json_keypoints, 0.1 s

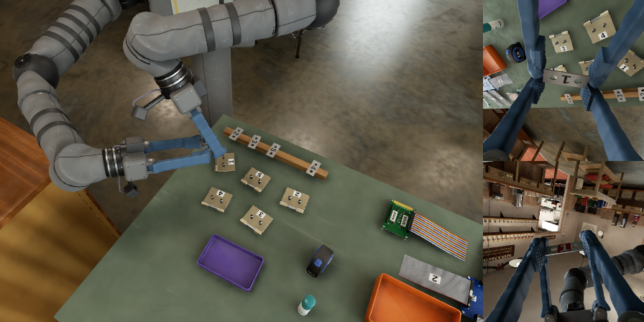R 575 4 257, -29 94 -18, -88 -34 -35, 54. L 562 36 260, 22 38 -90, -87 -34 -35, 51. Camera 1015 89 826, -58 1 -81, 3 100 0
{"right": {"points": [610.4, -109.1, 278.3, 607.5, 16.1, 270.0, 543.1, -8.7, 244.4]}, "left": {"points": [535.7, -10.1, 368.3, 530.7, 23.5, 247.8, 592.6, 47.7, 273.0]}}

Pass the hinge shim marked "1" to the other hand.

{"right": {"points": [610.4, -109.2, 278.3, 604.9, 15.0, 269.0, 545.6, -7.9, 245.5]}, "left": {"points": [535.7, -9.9, 368.3, 524.1, 21.2, 245.2, 599.1, 50.5, 275.6]}}
